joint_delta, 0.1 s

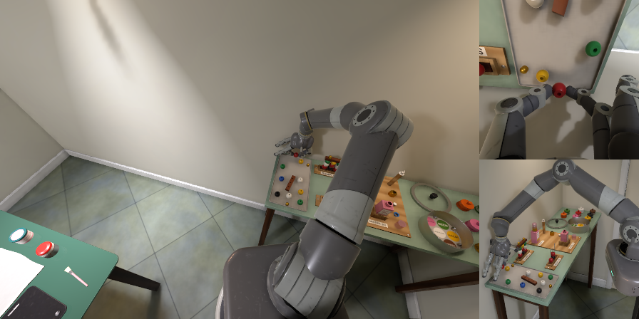R joints 42 60 33 83 -57 48 -74, 689 -238 68, 14 -5 -99, 35 94 0, 21, tips 0 -24 175, 30 111 168, 0 21 178, -30 114 165. Torso joints 891. Base. Camera 16 149 894, 62 -6 -78, -10 -100 0

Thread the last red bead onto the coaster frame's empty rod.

R516440481557526498604485t500509497i500498501m500486495r500492505 B500500500
